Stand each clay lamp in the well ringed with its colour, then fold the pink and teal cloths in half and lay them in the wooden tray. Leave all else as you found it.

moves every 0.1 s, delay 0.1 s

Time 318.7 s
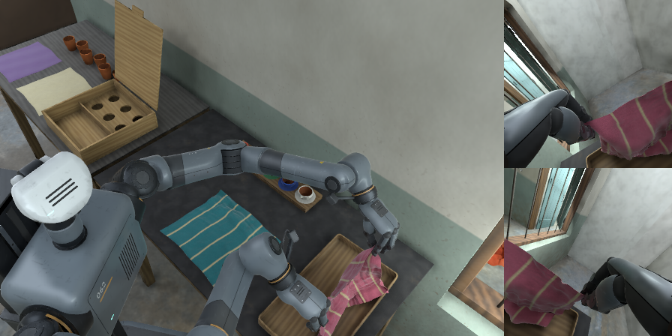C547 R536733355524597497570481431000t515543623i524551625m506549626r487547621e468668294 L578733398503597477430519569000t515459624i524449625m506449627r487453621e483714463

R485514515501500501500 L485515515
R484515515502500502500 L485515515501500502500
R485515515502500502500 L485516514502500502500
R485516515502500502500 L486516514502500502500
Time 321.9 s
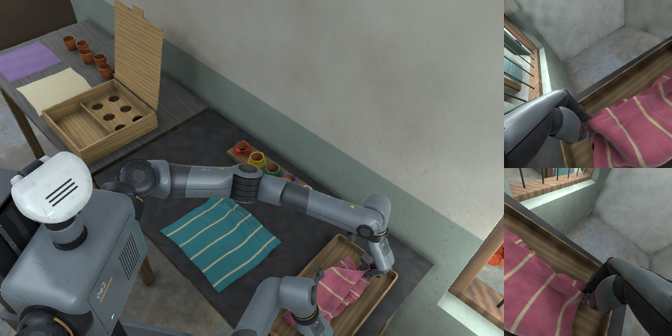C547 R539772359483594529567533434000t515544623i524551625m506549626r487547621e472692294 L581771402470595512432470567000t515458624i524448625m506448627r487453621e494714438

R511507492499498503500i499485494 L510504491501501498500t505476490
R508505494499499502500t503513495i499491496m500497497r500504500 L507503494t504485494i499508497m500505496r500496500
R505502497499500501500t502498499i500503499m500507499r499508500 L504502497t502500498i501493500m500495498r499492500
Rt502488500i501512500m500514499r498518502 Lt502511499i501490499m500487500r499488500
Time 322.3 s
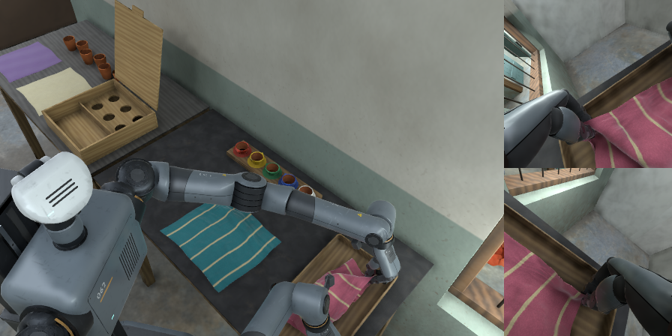C547 R543775355479594528567534434000t515543623i524551625m506550625r487549621e473694296 L584773399472595513432471567000t515458624i524448625m506447627r487451621e496712429

R500500500t502486500i501515500m500512500r499513500 L500500499t501514500i501488499m500489499r499492500
R501499498498500499500t502487500i501512499m500508500 L502499498500500498500m500493499r499491500
R503497496496500497500t500495500i500505499 L504498496499501495500t500505500i500496500
R505495495493499495500i500500499r500501500 L506497494498501492500t500501500
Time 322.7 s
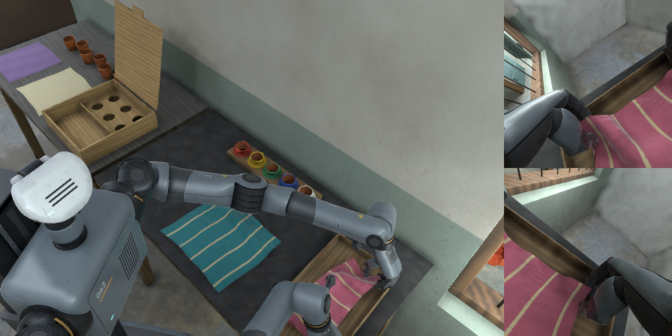C547 R544774355480595525567532434018t517529623i525565624m506563625r486564621e473695297 L585773398475596513432473568019t517471624i525435625m506436625r486439621e496712427

R506493494491499494500i500499500 L507495492497501490500i500501500
R505489495490499494500i500499501e502488509 L507491492496501489500
R504485496490500493500t500496500i500504501m500505500r500504500 L505486493495501489500t500503500i500498500m500497500r500496500
R502475500491500492500t500494500i501506500m500507500r499507500 L501477496495500491500t500506500i501494500m500494500r499493500e493501527
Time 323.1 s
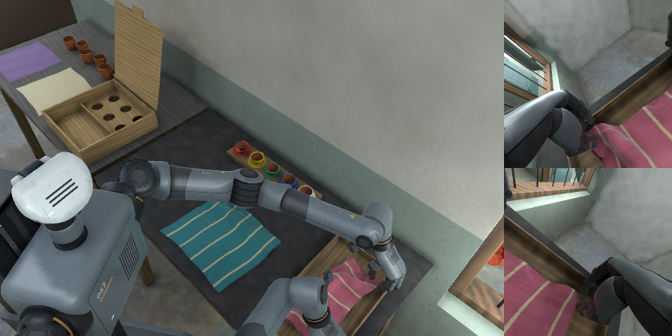C547 R547771352488599512570517431019t517529623i525565625m506564624r486564621e474691300 L589770394490599509430487570019t517471623i525436625m506436625r486436621e494716435

R499468502492500492500 L498470499494500493500t500506500
R498470503494500494500 L496472500495500495500
R498479502496500496500 L497480500496500497500
R500489501497500498500 L499490500
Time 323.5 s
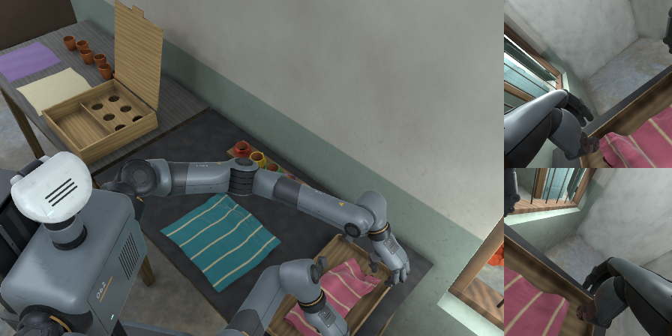C547 R546758352499600501571502430030t517524623i526570624m506570624r485571621e474684301 L589758394500600501429499570030t517477623i526430625m506430625r485429621e492716446

hold
L501500500500500500500
L500500500
R499500499501499500500
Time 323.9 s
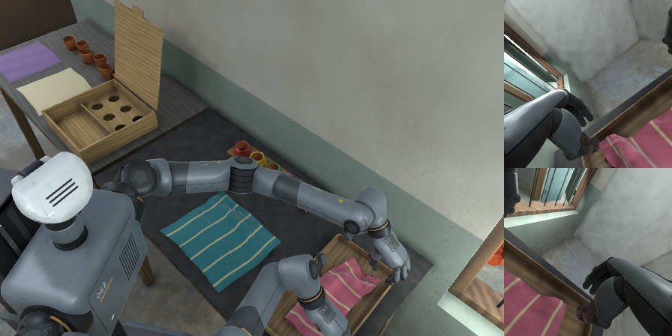C547 R547757352500600499571500430031t517523623i526570624m506571624r485571621e474682302 L589757394500600500429500570031t517477623i526430625m506430625r485429621e491715447

R499501497501498500500 L495500498500498500500
R499501494500496500500t500499500i500501500m500501500 L490501497500495500500t500501500i500499500m500499500r500499500
R498502489500492500500 L482502494500492500500
R497502484500488500500t500498500i500502500m500502500r500502500 L475503492500488500500t500502500i500498500m500498500r500498500
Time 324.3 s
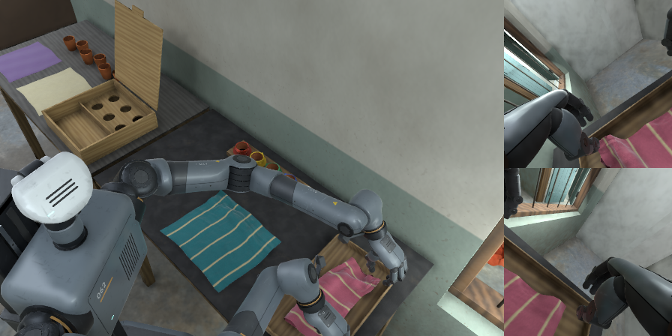C547 R546757351500600500575500434031t517523623i526571624m506571624r485571621e473682300 L586757393500600500425500566032t516477623i526429625m506429625r485429621e490717449

R496503479500485500500e490493473 L468503489500485500500
R496503476501483500500t500497500i500502500m500502500r500503500 L464503487500483500500t500503500i500498500m500498500r500498500
R496503475501482500500 L462504487499482500500i500498500m500498500
R496504476501482500500t500497500i500502500m500502500r500502500 L462505487499482501500t500502500i500498500m500498500r500498500
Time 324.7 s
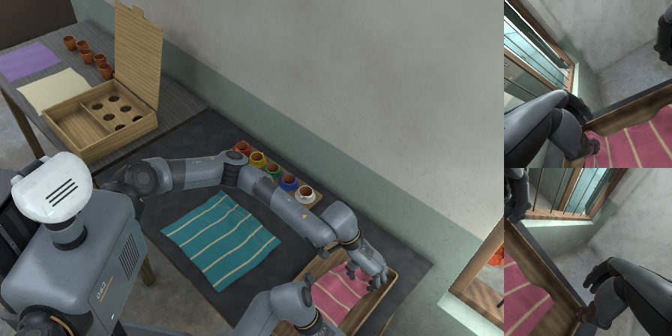C547 R545759341500600500588500453036t517521623i526573624m506573625r485574621e469680288 L572758388501600500412501547036t516479623i526427625m506427625r485427621e484721458

R496504476501482500500m500502500 L461505487500482501500t500502500i500498500m500498500r500498500
R496504475501482500500t500497500i500503500m500503500r500502500 L462504487500482501500t500502500i500498500m500498500r500498500
R496504476500482500500e482497476 L462504487500482501500t500502500i500498500m500498500r500498500
R496504476500482500500t500497500i500503500m500502500r500503500e482496479 L463504487500482501500t500502500i500498500m500498500r500498500
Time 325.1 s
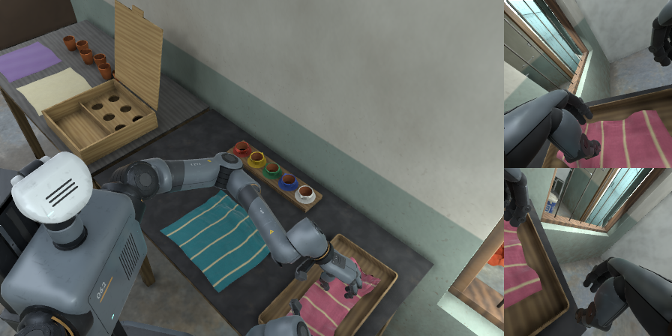C547 R543760330500600500598500480041t516518623i526576624m506576625r485576621e461680274 L555760383501600500402501521041t516482623i526425625m506425625r485424621e479727462

R497503479501484500500e484498482 L467504489500484501500t501502500i500498500m500498500r500498500
R497503482501487500500m500502500r500502500 L473503490500487501500t501502500i500498500m500498500r500498500
R498502487501491500500 L480503493500490501500t500502500
R499501492500495500500 L487502495500494501500
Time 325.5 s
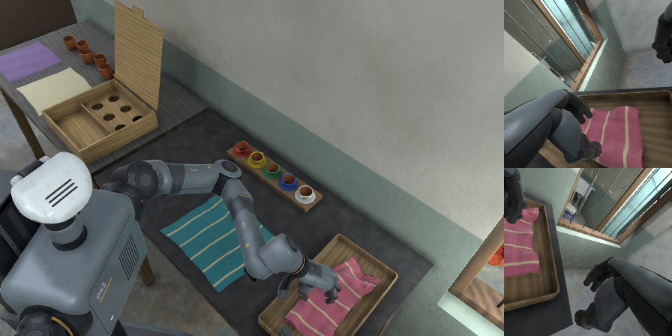C547 R542762322500600500600500502046t516516623i526578624m506578625r485578621e454679267 L541761378501600500400501499045t517484623i526422625m506422625r485422621e477733459

R500500496500498500500 Le502499498
R500500499500499500500 L499500500500499500500
hold
hold
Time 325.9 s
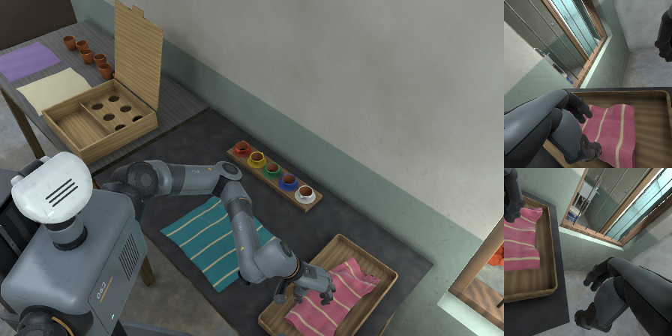C547 R542762320500600501600500506046t516516623i526578624m506579625r485578621e452679265 L539762377501600500400501494046t517485623i526422625m506422625r485422621e478733458

B500500501
B497500507
B491500518
B484500532
R498498503 B477499545
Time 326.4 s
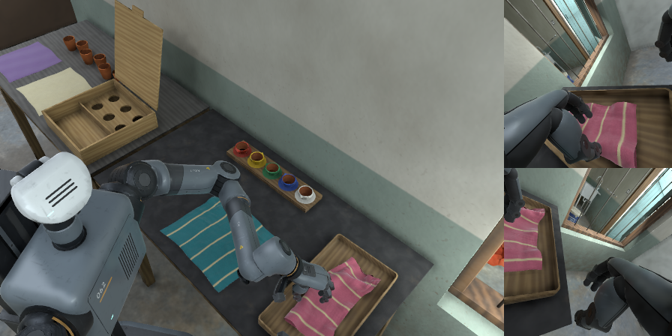C547 R542762323500600501600500508046t516516623i526578624m506579625r485578621e453679267 L538762380500600500400500492046t517485623i526422625m506422625r485422621e474733460

L497498503 B472499556
R499499502 B468498564
R500499501 B465498570
L500500500 B462497574
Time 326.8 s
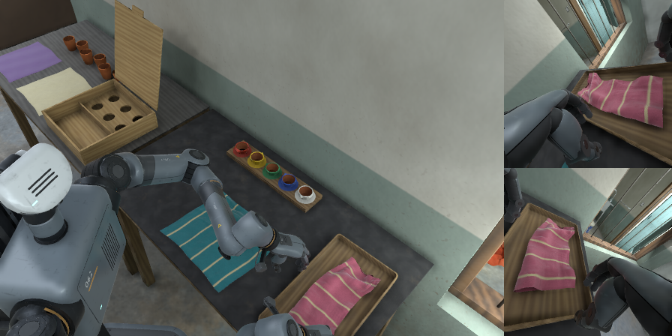C547 R536762350500600501597500523046t516516623i526578624m506579625r485578621e457679279 L522762405501600500403501477046t517485623i526422625m506422625r485422621e448733474

B461497576
B461497576
B462497573
B465497568
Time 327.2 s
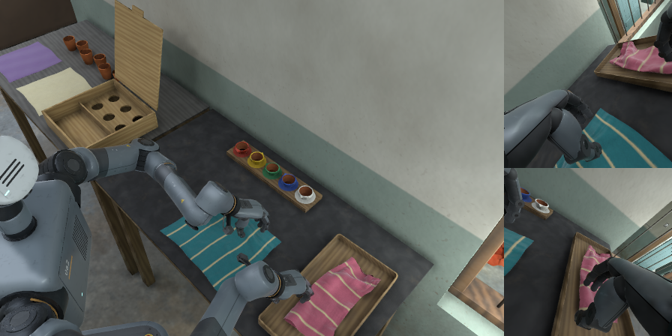C547 R521762385500600500589500545046t516516623i526578624m506579625r485578621e461679299 L495762436501600500411501455046t517485623i526422625m506422625r485422621e407733485

R500500499 B468498560
B473498549
R501501498 B478499540
B484499530
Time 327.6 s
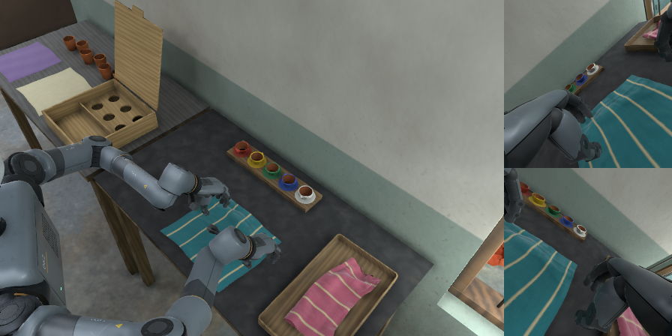C547 R502762411500600500579500561046t516516623i526578624m506579625r485578621e460679315 L467762456501600500421501439046t517485623i526422625m506422625r485422621e371733488

R502501499 L502501499 B491499517
R502500499 L502501498
hold
L502500500
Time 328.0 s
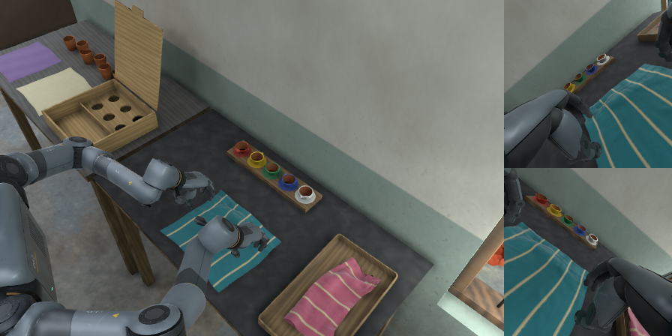C547 R495762418500600500575499566046t516516623i526578624m506579625r485578621e459679319 L457762461501600500425501434046t517485623i526422625m506422625r485422621e360733487

hold
hold
R499500500
hold
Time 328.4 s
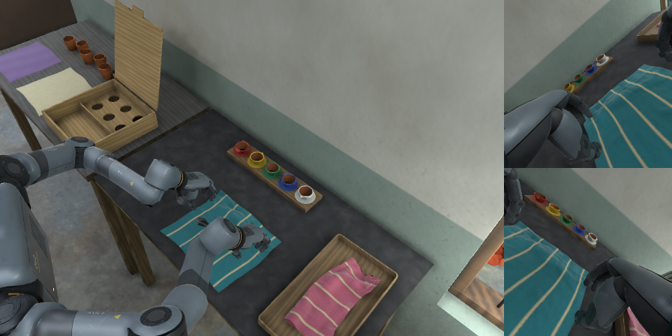C547 R495762418500600501575500566046t516516623i526578624m506579625r485578621e459679319 L458762461501600500425501434046t517485623i526422625m506422625r485422621e361733487

hold
hold
hold
R499506500 L498506500 B500500500
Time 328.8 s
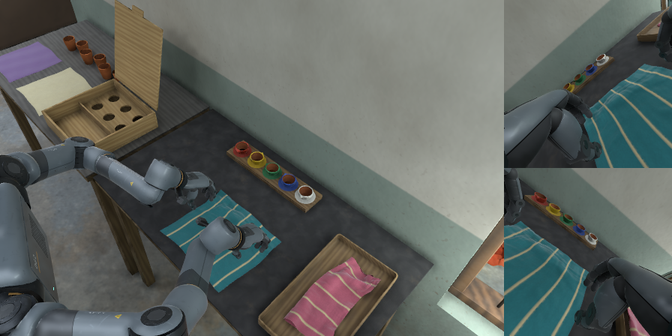C547 R495762418500600501575500566046t516516623i526578624m506579625r485578621e459679319 L458762461501600500425501434046t517485623i526422625m506422625r485422621e360733487

R498513501501499499500 L496514500501499499500
R497522501502498498500 L494524500502498498500
R496528501502498497500 L493530500502498498500
R497527501 L494529500502498498500
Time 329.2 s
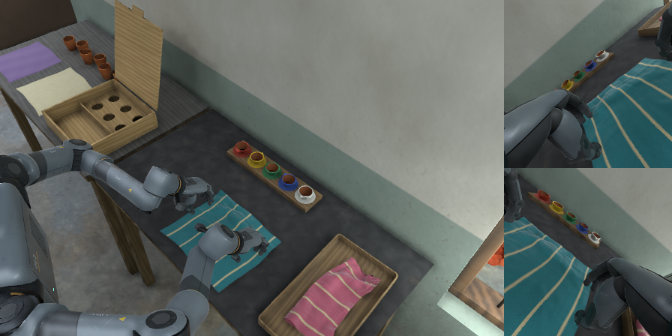C547 R495769418502600502574497567046t516516623i526578624m506579625r485578621e459683319 L456770461502600502426503433046t517485623i526422625m506422625r485422621e358736486

R498522502501499499500 L496524499
R499515501 L498516500
R500509500 L499508500
Re500500502 L500503500
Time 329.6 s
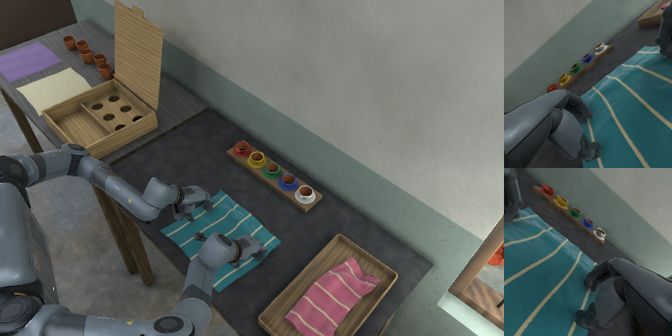C547 R494778419504600503573495568046t516516623i526578624m506579625r485578621e460691320 L455778461504600503427505432046t517485623i526422625m506422625r485422621e354739485

R499501500 Le501498501
hold
hold
hold
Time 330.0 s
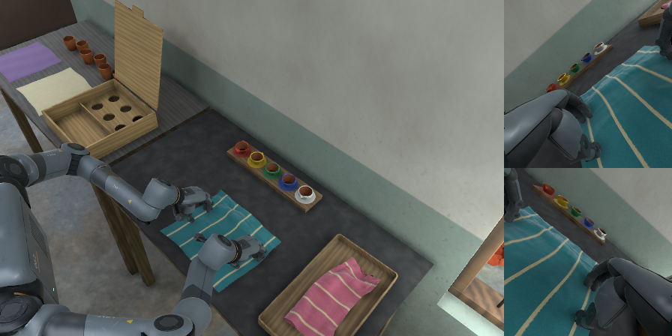C547 R494778419504600503573495568046t516516623i526578624m506579625r485578621e460691320 L455779461504600503427505432046t517485623i526422625m506422625r485422621e354739485

R500501499 L500501500
L500502500
R500502500
L500502500
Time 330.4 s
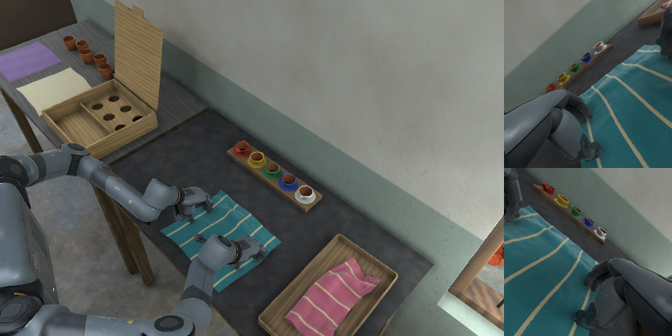C547 R494779419504600503573495568046t516516623i526578624m506579625r485578621e460691320 L455779461504600503427505432046t517485623i526422625m506422625r485422621e354739485

R500501500
hold
Rt501499501
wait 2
R500502500 L500501500
L500502500
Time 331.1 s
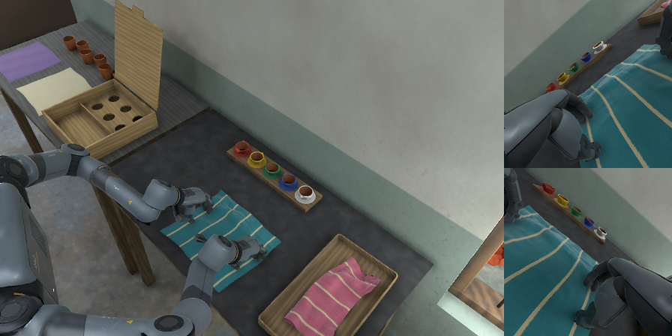C547 R494779419503600503573495568046t516515624i526578624m506579625r485578621e460691320 L455780461504600503427505432046t517485623i526422625m506422625r485422621e354739485

Rt501499500 L500502500
L500502500
hold
hold
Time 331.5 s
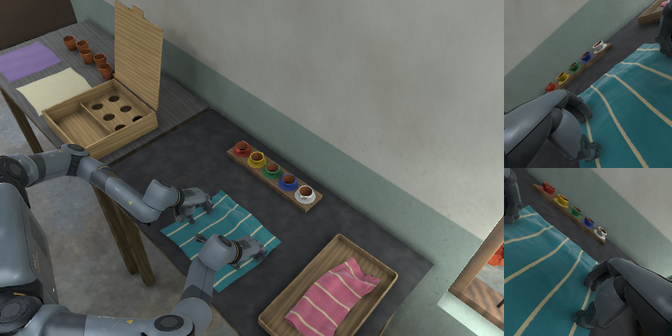C547 R494779419503600503573495568047t516515624i526578624m506579625r485578621e460691321 L455781461504600503427505432046t517485623i526422625m506422625r485422621e354740485

hold
L500501500
Rt502499500 L500502500
R500503500
hold
Lt501501501
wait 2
R500503501t500505500i500496500m500495500r500495500 L501503501t500495500i500505500m500505500r500505500
R502503502 L503503502
R503503503i500496500m500495500r500495500 L504503503i500505500m500506500r500505500
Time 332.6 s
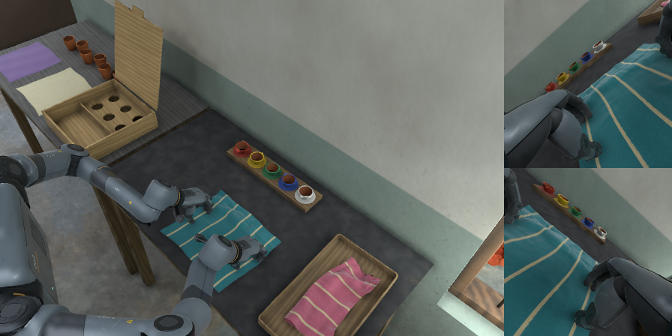C547 R494779419503600503573495568046t517515624i526577624m506578625r485577621e460691321 L455781461504600503427505432045t517485624i526423625m506423625r485423621e354740485

R505503504t501501500i500496500m500495500r500495500 L505503505t501494500i500505500m500506500r500505500
R506503505t501501500i500496500m500495500r500495500 L505503506i500505500m500506500r500505500
R506503505i500496500m500495500r500495500 L505503506t501493500i500505500m500506500r500505500
R505503505t501502500i500496500m500495500r500495500 L505503506t501492499i500505500m500506500r500505500
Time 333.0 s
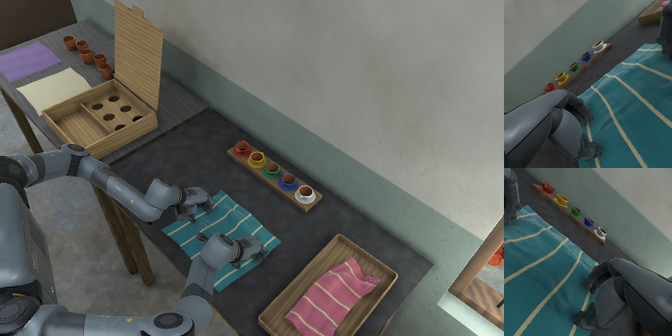C547 R495779420503600503573496568043t516512624i526571624m506571625r485570621e461691322 L456781462504600503427505432038t516485624i526430625m506431625r485430621e355739485

R505502505i500496500m500495500r500495500 L506503505t501491499i500505500m500506500r500505500
R506502504i500496500m500495500r500495500 L506502505t500491499i500505500m500506500r500505500
R506503504i500496500m500495500r500495500 L505502506i500505500m500506500r500505500
R505502504t500504500i500496500m500495500r500495500 L505502506t500493500i500505500m500506500r500505500
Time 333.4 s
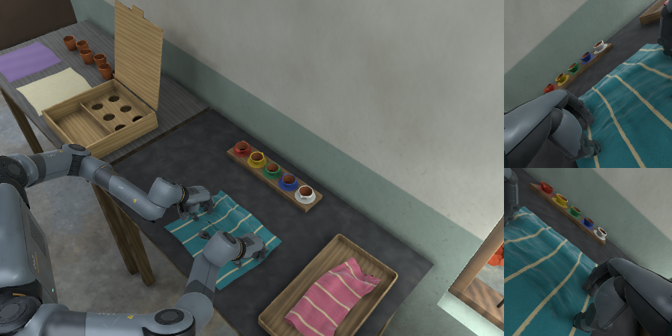C547 R497779421503600503573496568040t517509624i525567624m506565625r486564621e461691324 L458781463503600503427505432027t516480624i525436625m506438625r486436621e356739485

R505502505i500496500m500495500r500495500 L505502505t500493500i500505500m500506500r500505500
R505502505i500496500m500495500r500495500 L505503505t501493500i499505500m500506500r500505500
R506503504i500496500m500495500r500494500 L505503505t501491500i499506500m500506500r500505500
R506502504i500496500m500495500r501494500 L505503506t501490499i499506500m500506499r500505500
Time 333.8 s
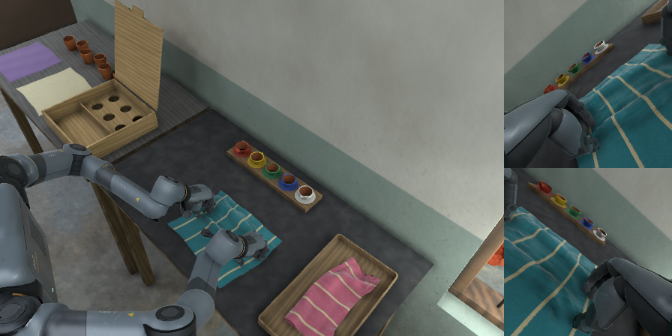C547 R498779423503600503573496568035t516509624i525562624m506558625r486558621e461692326 L459781465504600503427505432017t516478624i524442625m506446625r486442621e357739485

R505502505i500496500m500494500r501494500 L505503506t501489499i499506500m500506499r500505500
R505503505i500496500m500494500r501494500 L505503506t501489499i499506499r500505500
R505503505i500496500m500494500r500495500 L505502506t501490499i500506499m500502500r500505500
R505502504i500495500 L504502505t500491499r500505500
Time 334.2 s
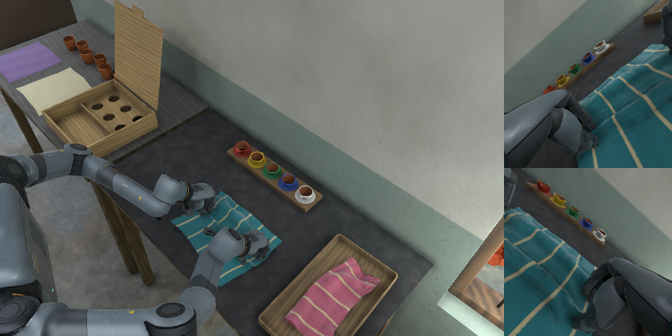C547 R500779424503600503573496568030t516508624i524557625m506552625r487551621e461692327 L461781466504600503427505432003t516471624i524449625m506453624r487448621e357739484

Ri500495500 Lt500492499
Ri500495500 Lt500491499
Ri500495499
Rt501519499i500496498m500497499 Lt502480493i499509496m500504497
